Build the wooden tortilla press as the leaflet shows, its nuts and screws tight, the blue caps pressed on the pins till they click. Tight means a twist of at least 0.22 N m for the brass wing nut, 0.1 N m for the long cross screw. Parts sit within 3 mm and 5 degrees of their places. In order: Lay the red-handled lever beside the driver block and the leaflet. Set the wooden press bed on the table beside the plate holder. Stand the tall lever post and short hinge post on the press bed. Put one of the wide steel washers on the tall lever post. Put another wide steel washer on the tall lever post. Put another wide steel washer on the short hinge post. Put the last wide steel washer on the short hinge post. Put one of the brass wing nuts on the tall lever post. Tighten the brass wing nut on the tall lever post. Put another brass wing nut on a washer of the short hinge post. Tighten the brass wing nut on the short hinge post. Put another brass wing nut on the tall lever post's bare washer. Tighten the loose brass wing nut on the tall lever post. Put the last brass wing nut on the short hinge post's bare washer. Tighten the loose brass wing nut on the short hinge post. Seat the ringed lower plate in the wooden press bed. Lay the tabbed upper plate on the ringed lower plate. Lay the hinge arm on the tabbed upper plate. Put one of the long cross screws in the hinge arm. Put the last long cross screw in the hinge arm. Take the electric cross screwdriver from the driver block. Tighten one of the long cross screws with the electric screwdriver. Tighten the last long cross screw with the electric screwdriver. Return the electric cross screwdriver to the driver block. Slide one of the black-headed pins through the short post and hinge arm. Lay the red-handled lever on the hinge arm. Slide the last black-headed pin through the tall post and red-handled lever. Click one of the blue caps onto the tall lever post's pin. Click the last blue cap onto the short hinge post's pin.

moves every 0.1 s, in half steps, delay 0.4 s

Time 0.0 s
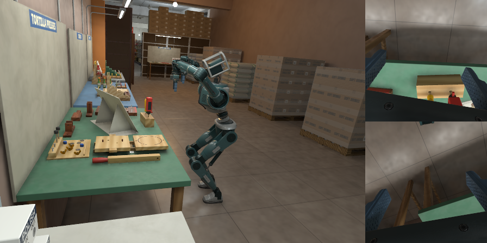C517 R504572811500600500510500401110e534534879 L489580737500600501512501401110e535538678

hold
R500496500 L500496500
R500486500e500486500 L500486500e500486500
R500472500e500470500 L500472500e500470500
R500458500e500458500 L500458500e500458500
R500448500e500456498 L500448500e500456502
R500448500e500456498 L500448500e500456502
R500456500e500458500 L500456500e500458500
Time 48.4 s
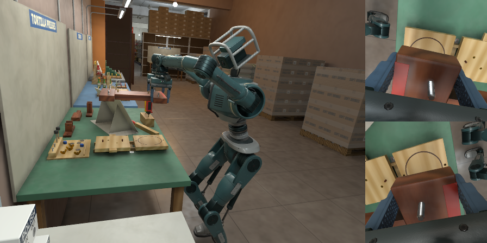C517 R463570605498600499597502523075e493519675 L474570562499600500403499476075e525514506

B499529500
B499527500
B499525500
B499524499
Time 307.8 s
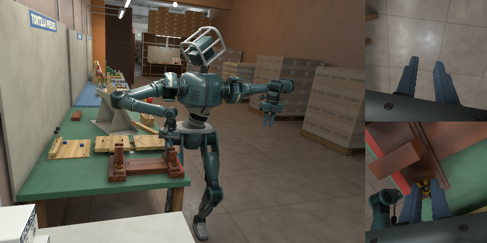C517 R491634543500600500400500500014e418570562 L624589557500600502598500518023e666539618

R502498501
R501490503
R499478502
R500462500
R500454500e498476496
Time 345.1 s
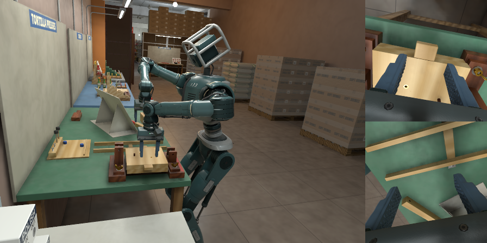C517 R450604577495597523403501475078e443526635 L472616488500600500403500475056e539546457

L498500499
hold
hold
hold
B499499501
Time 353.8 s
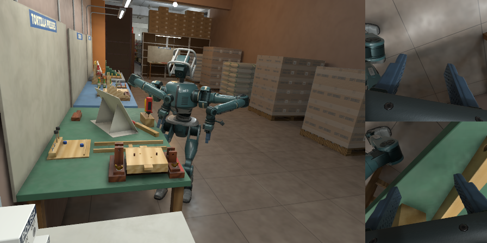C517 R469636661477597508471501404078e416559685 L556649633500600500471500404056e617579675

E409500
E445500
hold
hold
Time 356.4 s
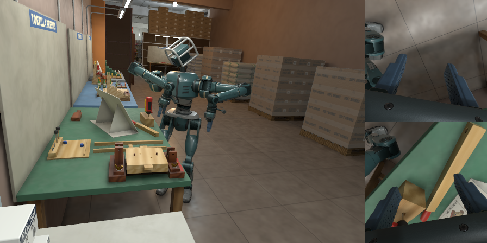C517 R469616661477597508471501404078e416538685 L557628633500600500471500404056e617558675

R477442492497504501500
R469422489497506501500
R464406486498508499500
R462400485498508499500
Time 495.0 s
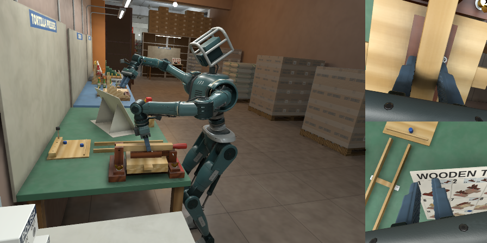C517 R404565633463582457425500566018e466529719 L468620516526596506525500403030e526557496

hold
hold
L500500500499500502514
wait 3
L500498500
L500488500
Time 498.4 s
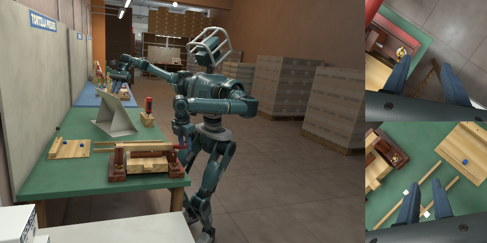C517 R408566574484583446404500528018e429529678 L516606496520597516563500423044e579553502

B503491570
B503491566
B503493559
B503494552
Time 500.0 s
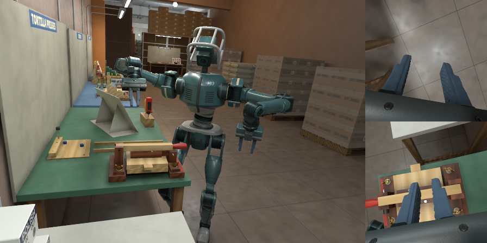C517 R450565511516582446404500472018e411529610 L583606501508597524595500469044e632553540

E400500
E379500
E375500
E388500
E417500
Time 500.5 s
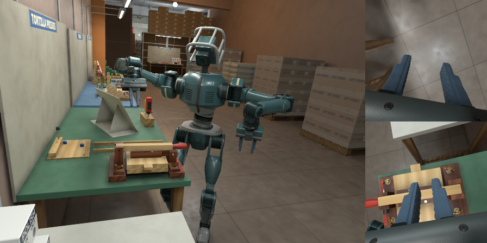C517 R450565511516582446404500472018e411529610 L583606501508597524595500469044e632553540

hold
hold
hold
hold
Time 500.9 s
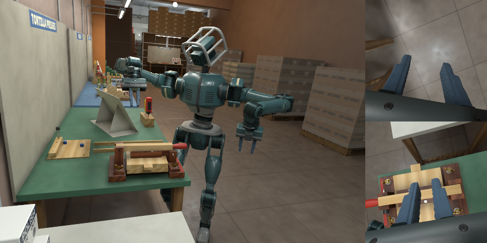C517 R450565511516582446404500472018e411529610 L583606501508597524595500469044e632553540

hold
hold
hold
R487506507502508501516 L493502501498490499500
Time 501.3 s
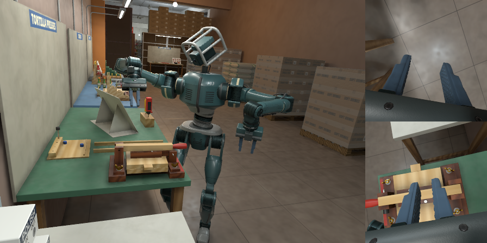C517 R450565511516582446404500472018e411529610 L583606501508597524595500469044e632553540

R469514515504516500500 L483504502496476495500
R445524527509528500500 L469508503493458492500
R424532539513540500500 L459510505491442491500
R413536546515546501500 L453512507491432488500
R410540549515550501500 L449512506491426488500
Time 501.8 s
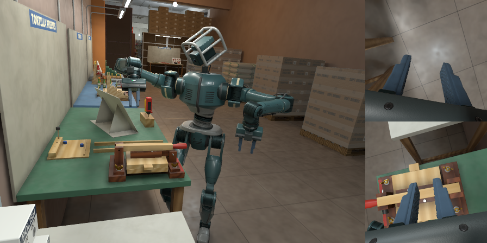C517 R448566511513583446403500476026e411529610 L582607502508597524596499473044e632553540

R405542549514552503500e489508533 L447512505490424490500
R405540549512552504500e490510531 L447514505490424490500
R404538551509554505500e491512529 L448514508490424490500
R403542552508554507500 L448514508491424491500
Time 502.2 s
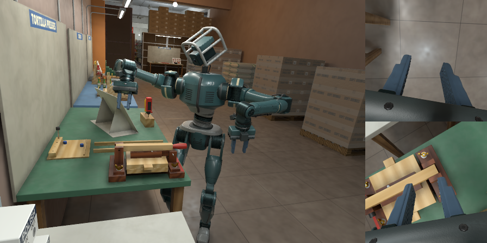C517 R432573520498588452400501505034e408532616 L573609503506598520598490517044e629554538

R406540551504552509500 L447512505490424493500
R406538551503554511500 L447514505490422493500e468494487
R406538551501554510500 L447512505491424495500e471496487
R404538551500552513500 L449512506492424498500e470502488
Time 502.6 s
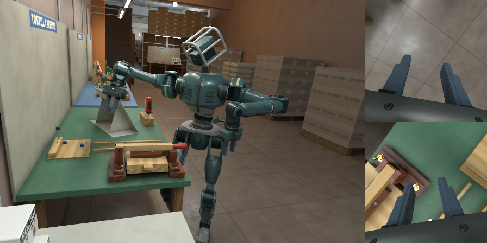C517 R411582531479591464410496543034e406534624 L562612504505599515573486567044e624554535

R406538551497552514500 L449512506492422498500
R409538551496552516500 L449514506493422496500
R406536551493552517500 L446512507492422498500
R405538553492550519500 L447514505494424499500
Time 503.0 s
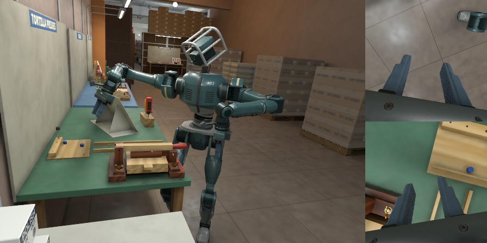C517 R391590542461589477434490575034e404539629 L550614505503599510525490596044e617554532

R406536551490548522500e496530512 L451512506493428501500
R406536551487546525500 L454510505495432502500
R408536552487546525500 L466508504496448500500
R411536547488542523500 L478506504497468501500
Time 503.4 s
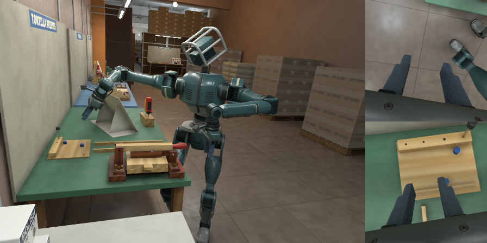C517 R371598553444583492468487594034e403543632 L539617507501600504469496595044e610555530

R417540539490534519500 L490504501497484501500
R428540532492524514500
R446534521495514509500
R467524510
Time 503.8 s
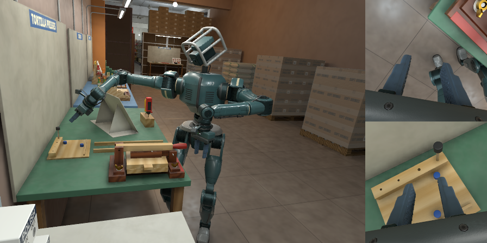C517 R351606564431572507504494600034e402548633 L531619507500600501432500573044e602556529

R485514503
hold
hold
hold
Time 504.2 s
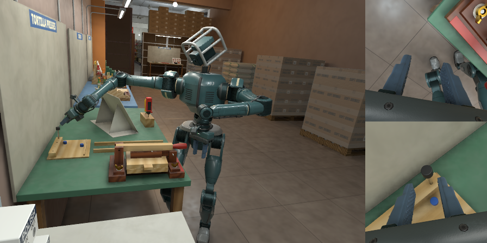C517 R337614571426566515520500598034e403551629 L530620508500600500429500570044e602556528

R487508502
R475518505500502500500
R464528508
R461534509
R467528507
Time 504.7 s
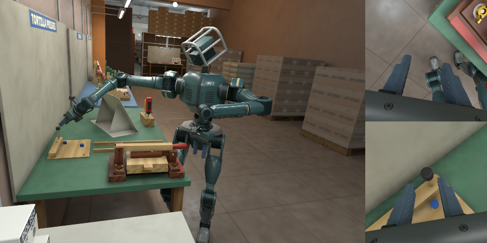C517 R336615571426566515519500598034e403552628 L530620508500600500429500570044e602556528

R479518505498500499500
R490508501
hold
R500500500
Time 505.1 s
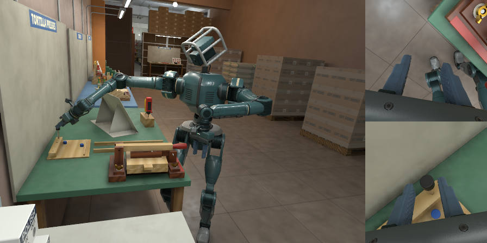C517 R329620572426566515520500598034e403554625 L530620507500600500429500570044e602556528

R500500500500500500484
hold
hold
hold
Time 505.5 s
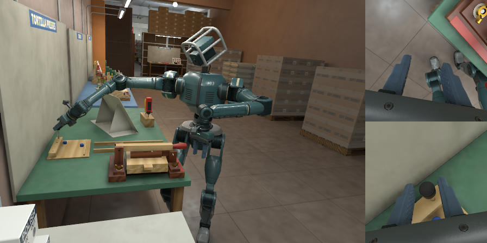C517 R326623573427566515520500598034e403556623 L530620508500600500429500570044e602556528

hold
R500492500500500500495
R500482500
R500464500
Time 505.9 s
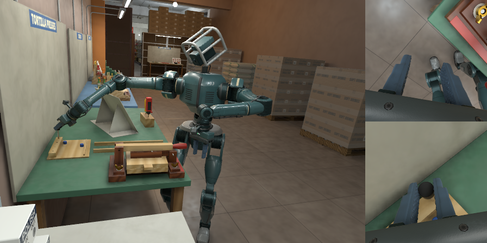C517 R326623573427566515520500598021e403556623 L530620507500600500429500570044e602556528

R502452501
R500450500
R499458502
R500478500
hold
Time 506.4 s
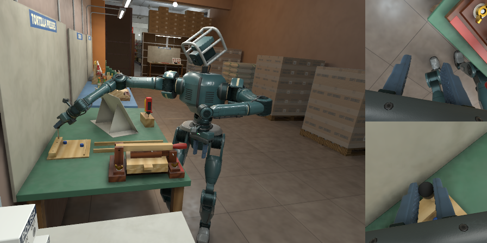C517 R326619573427566515520500598021e403554624 L530620507500600500429500570044e602556528

hold
R516498500503498499500 L496494500494500506488
R538498500505494496500 L489488499487502516500
R568494500508490493500 L484478496476502528500
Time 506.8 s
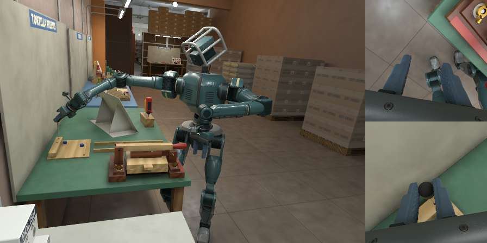C517 R326610573427566515520500598021e403552627 L530620508500600500429500570044e602556528

R591494499512488491500 L478470495466504538500
R605494500514486487500 L473464495457504545500
R611494501515484485500 L472460494455504549500
R615494501515484485500 L472458496456506547500
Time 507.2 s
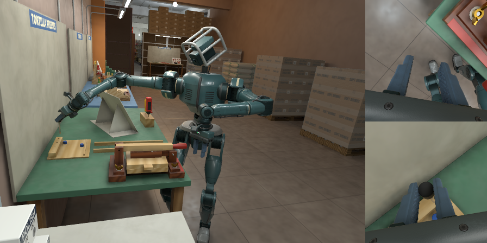C517 R329610573427567515518498598021e403552630 L529619507495600495429500570033e604556529

R614494500514484487500 L476462498462506541500e546518520
R614496500514482487500 L482470499470504529500
R615496501514482487500 L489480499480502521500
R614496503514482487500 L494490499
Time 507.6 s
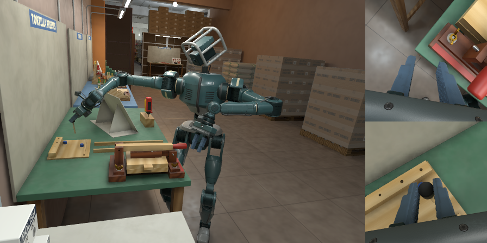C517 R351609573432572513507488599021e402552638 L523611506464588468431499573032e617557533

R615494501514482487500e502490480 L498498499498500504500
R616494499515482485500e500482475 L500500500499500502500
R616494499512482486500
R615496501512482486500
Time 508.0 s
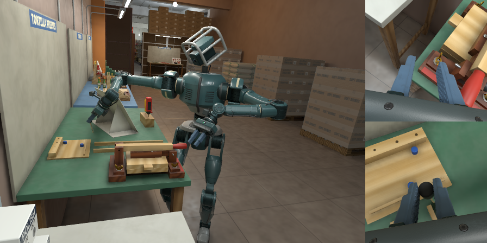C517 R375608573436576512493479597021e402552640 L519605506445568451434500575032e624561536

R615496501512482486500
R615496501512480486500
R618494500512480486500
R616494499511480488500e517474423
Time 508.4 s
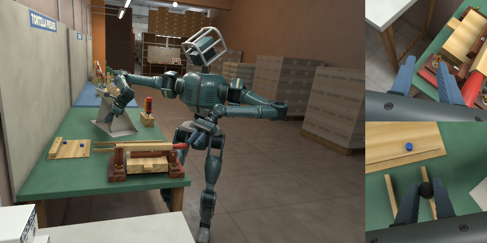C517 R400606573442581511478471593021e402549636 L519605506443566450434500575032e625562536

R616496499511480488500e522470417
R616496499509480487500e534460412
R616496499509480487500e542460409
R609494500509482487500e546470416
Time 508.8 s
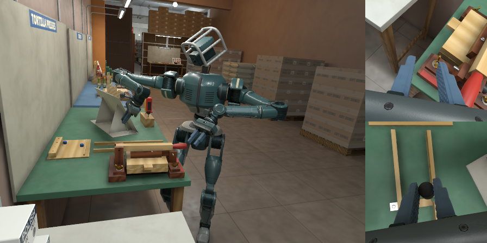C517 R424605573448585510462467586021e404546624 L519604506444566450434500575032e625562536

R600494500509482487500
R577496501507486490500
R552498501506492494500
R527500501
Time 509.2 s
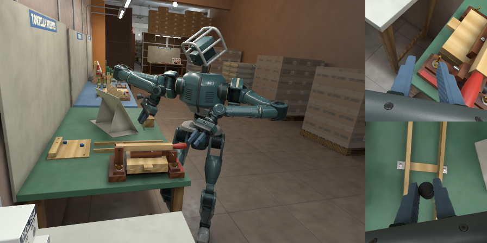C517 R449604573454588508446465577021e410538606 L519604505444566450434500575032e625562536

R512502499501498498500
R503502499
hold
B500500499
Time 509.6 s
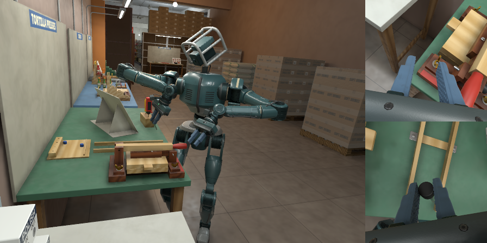C517 R466603573459591508437465569021e418536593 L519604505444566450434500575032e625562536

B500500492
B500500479
B500500464
B500500450
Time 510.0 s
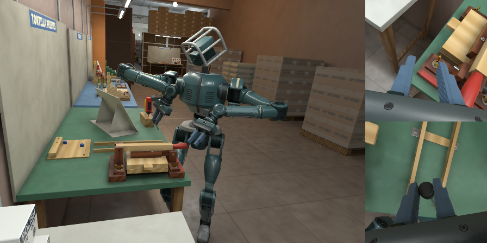C517 R467603573460591508436465568021e419536592 L519604506444566450434500575032e625562536

B501500440
B501499432
B500499428
B500499426
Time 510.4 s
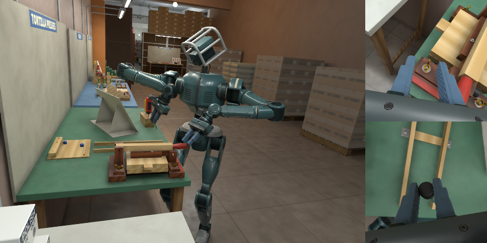C517 R463603579460591512441465573021e417536599 L510604507440566455440500580032e619562531

B500500430
B500500435
B500500444
B501500457
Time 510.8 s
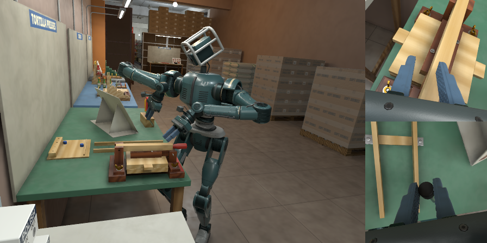C517 R453603595464591519457465584021e412536623 L484605516432566468457500590032e597562517

B501500470
L500500498 B500500485
B502501491
B507503485
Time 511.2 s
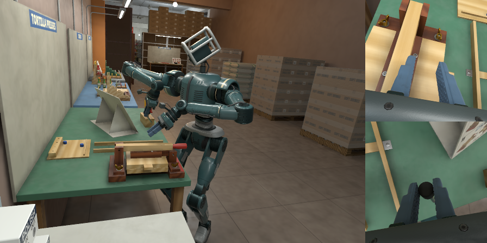C517 R447603612468591526473465590021e413536648 L463604528427566481474500597032e574562508

B513507469
B519510454
B524512442
B527513434
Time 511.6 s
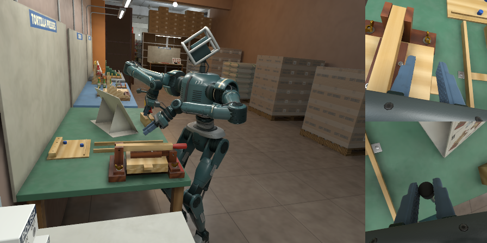C517 R446603616469591527478465591021e414536655 L458604531426566484479500598032e566562506

B530514428
B531515426
B530515428
B527514434
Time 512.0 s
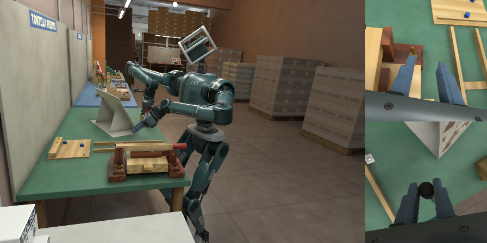C517 R442603620473591531491465593021e415536662 L441604534425566495493500600032e548562495

B524512443
B519509453
B514507465
B508504480
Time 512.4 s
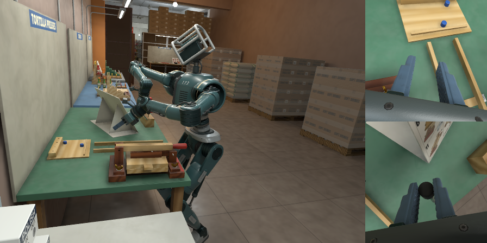C517 R436603627481591536511465593021e419536675 L417605544426566512515500599032e512562483

hold
hold
hold
hold
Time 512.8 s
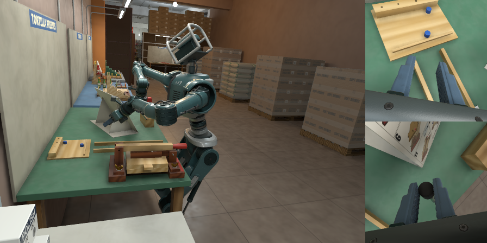C517 R433603632486591539523465591021e423536682 L403605552428566521528500596032e488562479

hold
E506500
E528500
E561500
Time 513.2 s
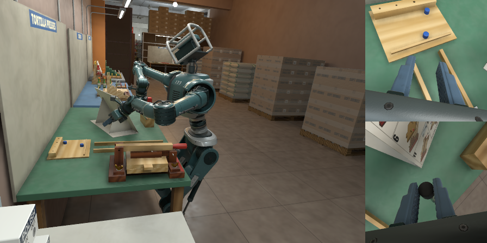C517 R433603633486591539524465591021e423536683 L403604552428566521528500596032e486562479

E595500
E619500
E626500
E617500
E591500
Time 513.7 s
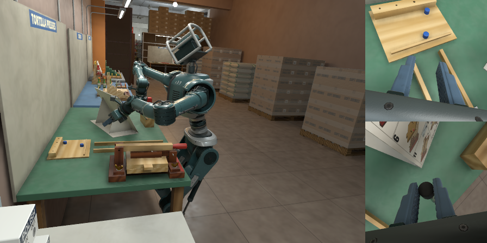C517 R433603633486591539524465591021e423536683 L403604552428566521528500596032e486562479

E555500
hold
hold
hold
